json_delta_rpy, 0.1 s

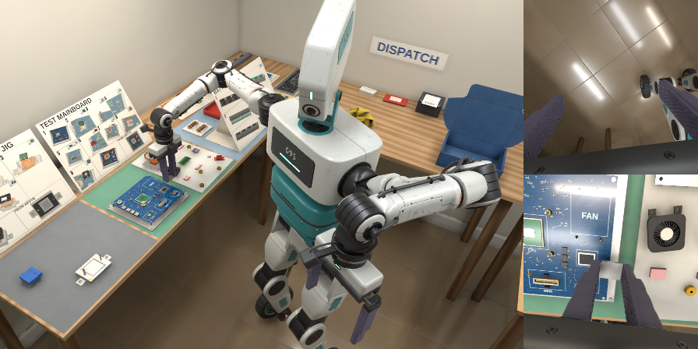R 348 -478 69, 0 4 -100, -90 -43 -1, 29. L 362 447 415, 0 0 -100, 0 -100 0, 128. Base. Camera 767 748 1146, -44 -63 -64, -84 54 5

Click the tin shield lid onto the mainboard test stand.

{"right": {"position": {"x": 11.1, "y": 5.8, "z": -5.9}, "rotation": {"roll": -0.7, "pitch": 0.0, "yaw": 1.5}, "grip": 0.01}}
